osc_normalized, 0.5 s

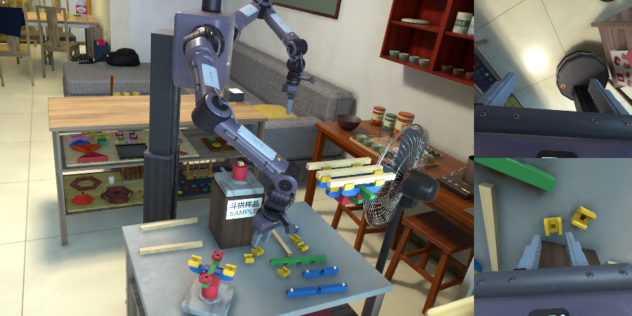R 355 -435 56, -19 17 -97, -66 -75 0, 35. L 398 331 290, 0 0 -100, 0 -100 0, 110. Base. Camera 357 -1580 854, -8 91 -41, 99 14 10

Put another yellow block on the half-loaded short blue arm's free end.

[0.001, -0.004, -0.209, 0.009, 0.012, 0.010, 0.99, 0.000, 0.000, 0.000, 0.000, 0.000, 0.000, -1.00, 0.000, 0.000, 0.000]
